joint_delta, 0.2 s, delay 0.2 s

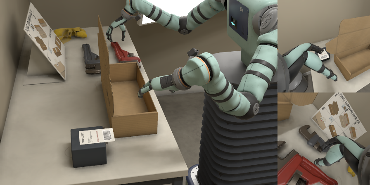R joints 28 38 10 97 67 -104 36, 538 -401 126, -1 0 -100, 100 0 -1, 46, tips 13 11 105, 18 68 106, 3 71 106. L joints 36 33 35 95 110 -132 63, 508 374 248, 0 -64 -77, -100 0 0, 81, tips 13 10 103, 18 -89 104, 3 -90 105. Torso joints 260. Base. Camera 737 1371 818, -15 -86 -49, -98 17 0

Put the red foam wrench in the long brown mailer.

R500500500500500500500534t500471494i500530493m500528494 B500500500
